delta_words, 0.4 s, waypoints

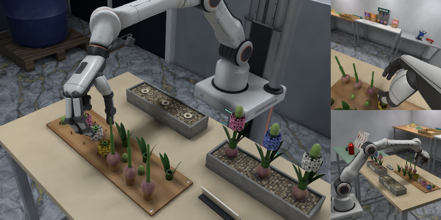R -171 609 777, 27 93 -25, -70 1 -72, 52, tips 21 30 176, 33 104 178, 9 103 178, -14 57 94, -30 55 85. Base. Camera 764, 2 58 81, 100 -3 0

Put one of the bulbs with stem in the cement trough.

R right 1 down 52 away 1 tipaway 0t499500500r500500500l500500500 B500500500
